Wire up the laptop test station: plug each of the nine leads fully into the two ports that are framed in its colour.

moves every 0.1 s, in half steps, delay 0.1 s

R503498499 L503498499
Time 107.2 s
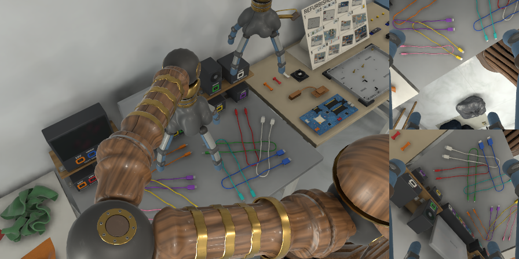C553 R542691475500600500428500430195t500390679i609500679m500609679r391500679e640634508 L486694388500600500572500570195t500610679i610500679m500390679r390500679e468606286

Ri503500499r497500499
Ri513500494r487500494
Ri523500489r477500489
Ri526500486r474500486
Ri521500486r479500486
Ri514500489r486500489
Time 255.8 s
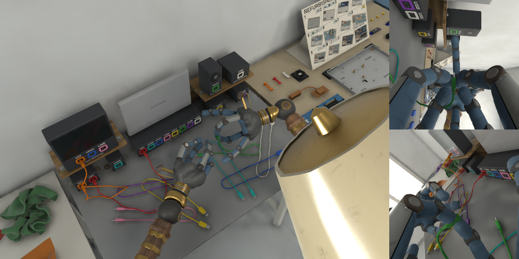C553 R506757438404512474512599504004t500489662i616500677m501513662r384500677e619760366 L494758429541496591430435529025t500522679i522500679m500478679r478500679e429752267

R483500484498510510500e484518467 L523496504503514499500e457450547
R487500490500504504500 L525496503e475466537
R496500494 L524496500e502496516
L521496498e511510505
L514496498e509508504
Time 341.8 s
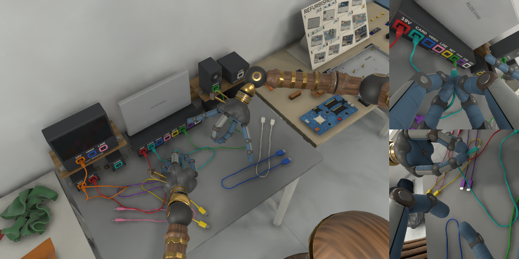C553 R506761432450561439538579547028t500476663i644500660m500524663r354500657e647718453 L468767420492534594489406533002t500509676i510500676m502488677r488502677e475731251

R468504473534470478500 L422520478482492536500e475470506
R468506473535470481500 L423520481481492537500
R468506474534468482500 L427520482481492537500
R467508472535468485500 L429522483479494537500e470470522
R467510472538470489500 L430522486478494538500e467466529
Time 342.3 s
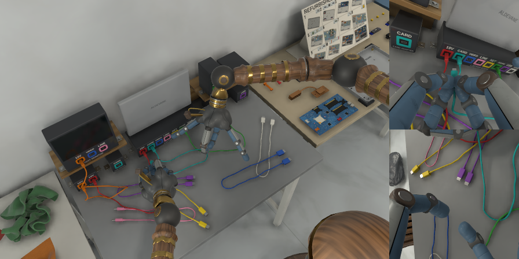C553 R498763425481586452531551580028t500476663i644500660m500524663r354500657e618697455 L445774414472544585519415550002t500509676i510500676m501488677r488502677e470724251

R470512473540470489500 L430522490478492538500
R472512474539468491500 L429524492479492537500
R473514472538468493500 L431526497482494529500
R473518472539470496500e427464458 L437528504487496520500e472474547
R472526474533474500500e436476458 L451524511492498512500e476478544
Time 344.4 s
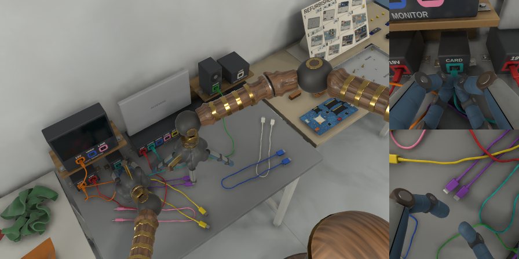C553 R484778415500600500494500600028t500476663i644500660m500524663r354500657e583683438 L414785418450547573543441568002t500509676i510500676m501488677r488502677e459714269

L501500503
hold
L502500501
L501498503
L501496503
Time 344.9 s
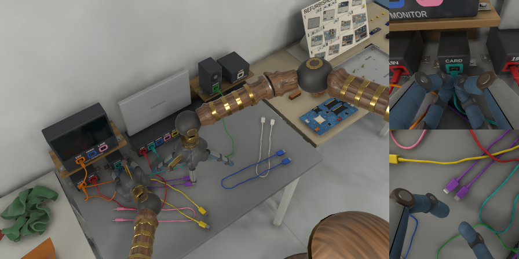C553 R484778415500600500494500600028t500476663i644500660m500524663r354500657e583683438 L414786419450547573543441568002t500509676i510500676m501488677r488502677e459715270

L498496504
L498496504
hold
hold
hold
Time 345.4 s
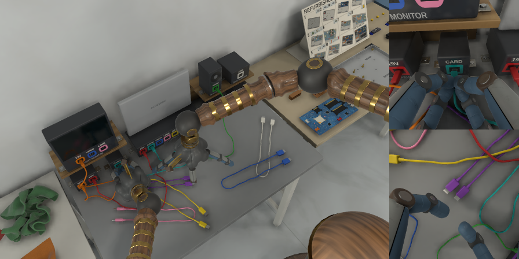C553 R484778415500600500494500600028t500476663i644500660m500524663r354500657e583683438 L414785419450547573543441568002t500509676i510500676m501488677r488502677e458714270

L497498507
L494496513
L492496514m499523485
L491496516
L490498517
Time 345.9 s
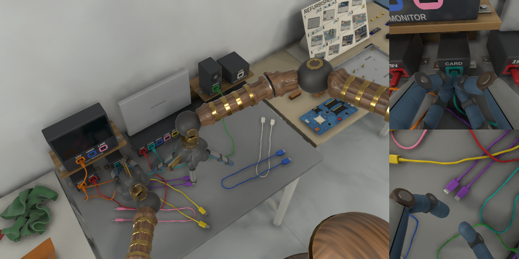C553 R484778415500600500494500600028t500476663i644500660m500524663r354500657e583683437 L413785420450547573543441568002t500509676i510500676m501488677r488502677e458714272

L489496515
L489494515
L490496513
L495496506
L500496500
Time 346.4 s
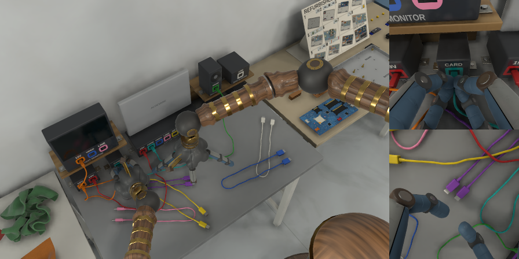C553 R484778415500600500494500600028t500476663i644500660m500524663r354500657e583683437 L413785420450548573543441568002t500509676i510499676m501488677r488502677e457713273

L502496496
L503496497
hold
hold
R501510503500494500500 L501496503496500498500t500490493i483500489m498520487r520498487
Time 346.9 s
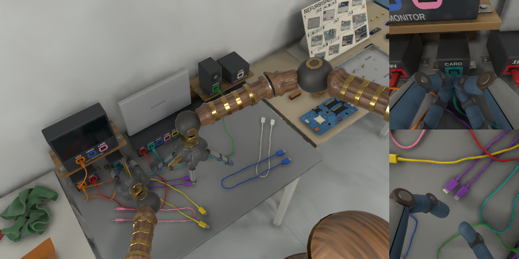C553 R484778415500600500494500600028t500476663i644500660m500524663r354500657e583683438 L413785420450547573543441568002t500509676i510500676m502488677r488502677e458714272

R501528507500488500500 L499496506492500494500t500500498i496500496m498507494r507498494
R516546507500490500500e498520495 L499496506488500492500t500512501i510500501m498492500r492498500
R530554507e514526504 L499496506486500492500t500515503i515500503m499487502r487498502
R526548505e513532501 L500496504486500492500t500513503m498486503r486497503
R515540500e501526494 L500494500488500492500r490499502
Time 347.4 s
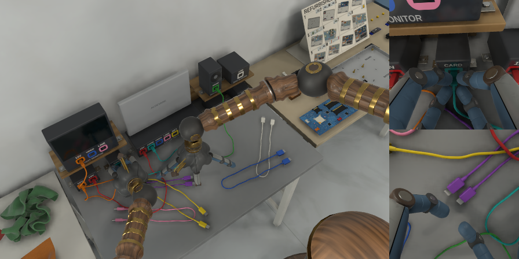C553 R487789417500600500488500599028t500476663i644500660m500524663r354500657e585687438 L413786421453556568540445573023t500522678i520500677m500480678r479500678e452703277

R505526498 L501492498492500494500m500496501r497500501
R502514496 L502490496495500496500
R501506498 L507484494i501500500m500501500r501500500
R500502500 L509478489e498488495
R491498500 L513474482e498488484
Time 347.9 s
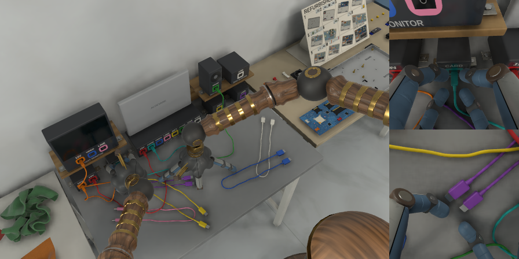C553 R487795417500600500488500599028t500476663i644500660m500524663r354500657e585691437 L413783420455561565538447576032t500526679i525500679m500474679r474500679e449693281

R480498495i504500496 L516468474501500498500e497482477
R475498493 L518460464506502492500e499478453
R472496494 L518450455513504486500t500497500i497500500m500503500r504500500e504476434
R473496497i505500495 L514446449521506479500t500498499i497500499m500504498r504500498
R475498497t500503500i503500497m500497500 L510448448526508472500t500495498i492500497m500509496r508500496
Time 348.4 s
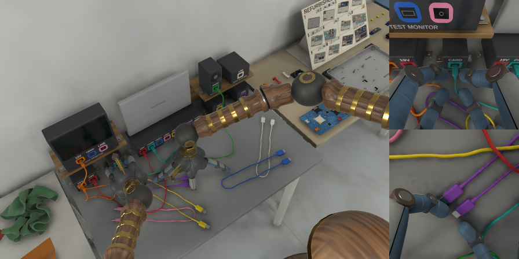C553 R481795416500600499487501599028t500476663i644500660m500524663r354500657e580692432 L417773411461560570535439571029t500524679i525500679m500475679r475500679e449688269

R486500498t500505500m500495500 L505452450527510468500t500499499i499500499m500502499r502500499
Rt500505500i502500498m500495500 L503456455527510468500t500497499i496500498m500504498r505500498
Rt500505500m500495500 L501464463526510472500t500495498i493500497m500507497r508500497
Rt500505500m500495500 L501472470522510475500t500493497i490500495m500510495r510500495
Rt500505500m500495500 L497478477517506481500t500502502i504500503m500495503r495500503
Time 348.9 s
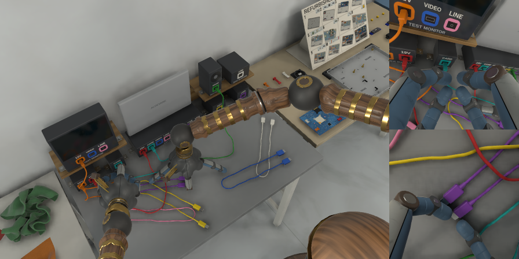C553 R478795416500600500488500599014t500484663i643500660m500517663r354500657e577692429 L419761399484547587518415550012t500517676i515500675m500486674r486500674e453679248

Rt500505500m500494500 L497484481512504488500t500503502i504500503m500496503r495500503
Rt500505500m500494500 L500492489t500505503i508500504m500492504r492500504
Rt500501500m500498499 L503494497m500496502r496500502
R503492497t500504497i501500499m500494495r503500502
R504486495t500505496i499500501m500492494r507500506 Li501500501
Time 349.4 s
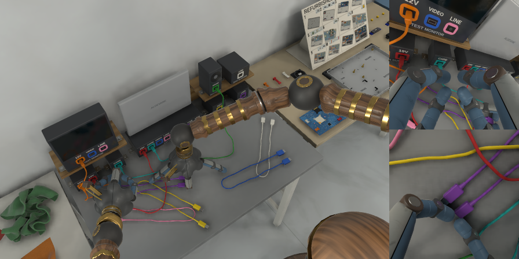C553 R478795415500600500488500599006t500488664i643500660m500513664r354500657e577692429 L419758396488543589514412545023t500522679i522500678m500479678r479500678e454677246

R503480497i497500502r508500506
R503474499i495500504m500492495r508500506
R503470499t500504498i494500504m500494497r508500506
R503468499i492500506r507500505
R504462500t500504497r507500505
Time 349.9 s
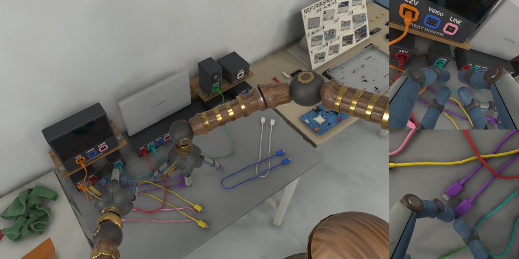C553 R478789415500600500488500599005t500488664i636500666m500512664r365500666e578690430 L418758396488543589514412545024t500522679i522500679m500478679r478500679e454677245

R504456500i494500504m500494496r507500505e494474504
R503462499
R501474498
R503488499i498500501m500494495
hold
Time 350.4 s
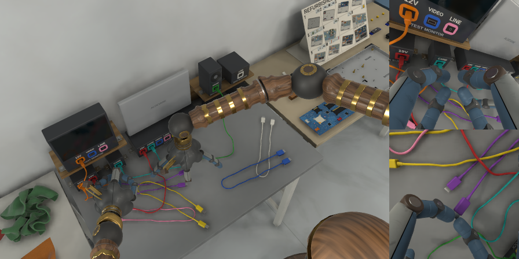C553 R478780415500600500488500599005t500488664i629500671m500513664r373500672e578684433 L419758396488543589514412545024t500522679i522500679m500478679r478500679e454677245

Ri498500501
hold
R506500501 L503498499
R518512508
R532524517
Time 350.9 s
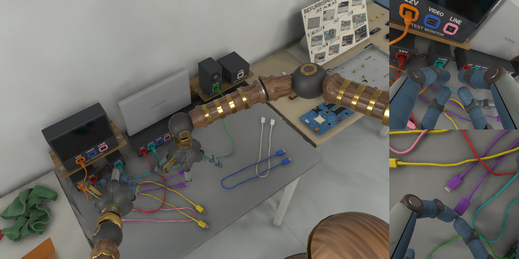C553 R479781415500600500488500599005t500488664i627500672m500513664r373500672e579684433 L418758396488543589514412545024t500522679i522500679m500478679r478500679e454677246

R539530520
R539530520
R539532520e522516514
R536532518e519514511
R522528510
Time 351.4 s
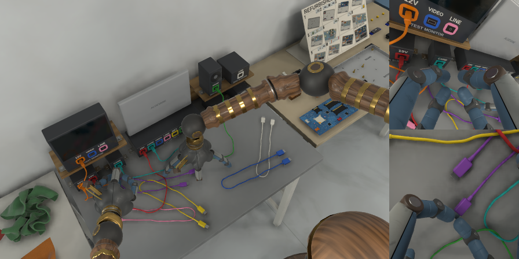C553 R488790421500600500488500599005t500488664i627500672m500513664r373500672e586688439 L419758397488543589514412545024t500522679i522500679m500478679r478500679e454677246

R510522502t500503498m500495497
R503514499t500501499m500498499
R501508498t500499500m500501500
Rt500498500m500502500
Rt500497500m500503500
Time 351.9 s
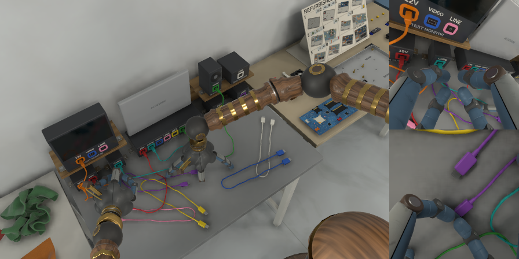C553 R490794422499600500487500599006t500487664i627500671m500513664r372500671e588691440 L419758396488543589514412545024t500522679i522500679m500478679r478500679e454677246

Rt500497500m500503500
Rt500495500i503500498m500505500r498500498
Rt500491499i512500492m500509499r493500496
Ri518501487r492500494
R503492499i519501485r489500492
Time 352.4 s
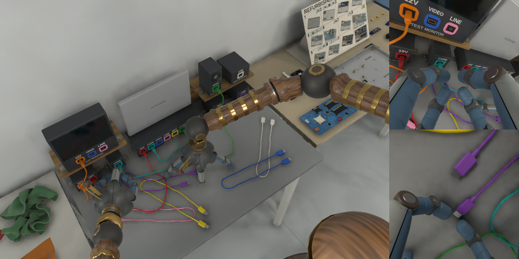C553 R490794422500600500488500599021t500479663i634500667m500520663r367500668e588691440 L418759396488543589514412545024t500522679i522500679m500478679r478500679e454677246

R502478501i511500490r491500493
R502466501i502500498r492500494
R503458499
R501456498r495500496e495476502
R500456500e493476501
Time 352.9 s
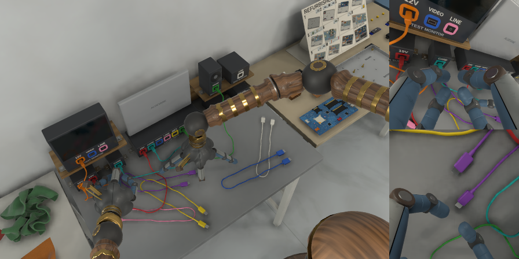C553 R490787422500600500487500599028t500476663i647500657m500524663r359500662e589688441 L418758396488543589514412545024t500522679i522500679m500478679r478500679e454677246

R501456498e493478501
R501460498e496482500
R500474500e493490497
hold
hold
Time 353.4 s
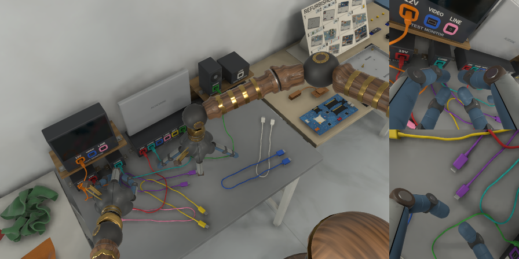C553 R489778422500600500488500599028t500476663i646500657m500524663r354500658e589682442 L418759396488543589514412545024t500522679i522500679m500478679r478500679e454678246

R503498499
R501500498500498500500
R484516497500492500500
R468536494502488501500
R473552492502492501500
R486558496
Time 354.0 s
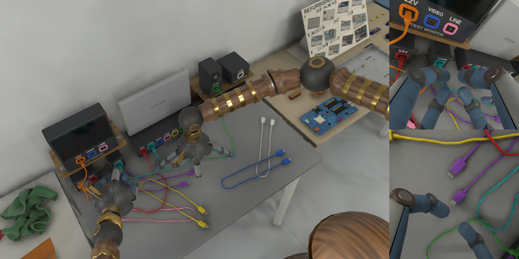C553 R484784421500600500482500598028t500476663i646500657m500524663r354500658e583687437 L418758396488543589514412545024t500522679i522500679m500478679r478500679e454677246

R498550499e484528477
R503536499e488518483
R504522502
R504516500
hold
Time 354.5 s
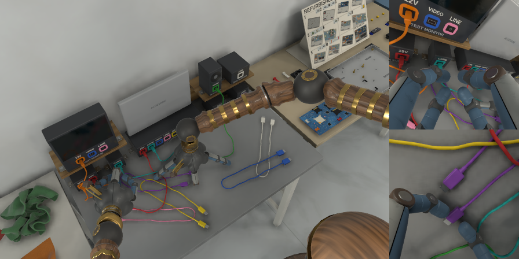C553 R483795421500600500481500598028t500476663i646500657m500524663r354500658e582691434 L419758397488543589514412545024t500522679i522500679m500478679r478500679e454677246

R501500498
hold
Rt500504500m500495500
R503500499
Rt500504500
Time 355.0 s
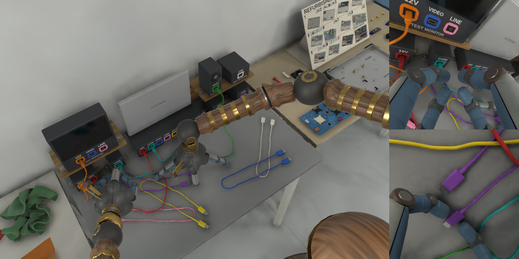C553 R483796421500600500481500598023t500478662i646500657m500522663r354500658e582692434 L418758396488543589514412545024t500522679i522500679m500478679r478500679e454677246

Rt500504500m500495500
Rt500504501
Rt500504501m500496501
Rt500500499m500499499
Rt500501497i496500504m500495496r503500503
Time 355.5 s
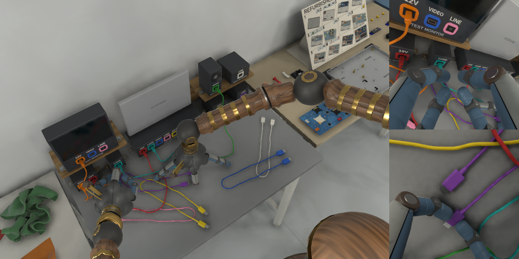C553 R483795421500600500481500598014t500484663i646500657m500517663r354500658e582692434 L418758396488543589514412545024t500522679i522500679m500478679r478500679e454677246

Rt500504496i493500506m500492494r507500506
Rt500505497i493500506r507500506
Ri492500506r508500506
Ri492500506r508500506
Ri492500506m501493495r508500506
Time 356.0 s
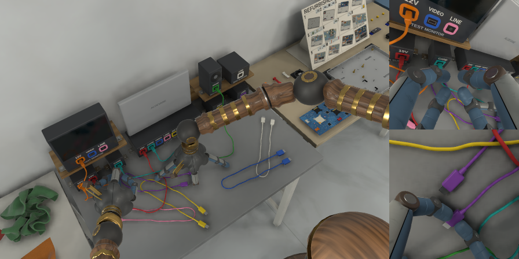C553 R483796421500600500481500598012t500484662i642500661m499515662r361500663e582692434 L418758396488543589514412545024t500522679i522500679m500478679r478500679e454677246

Rt500505497i492500506r508500506
hold
Ri492500506r508500506
R504498500
R504492500
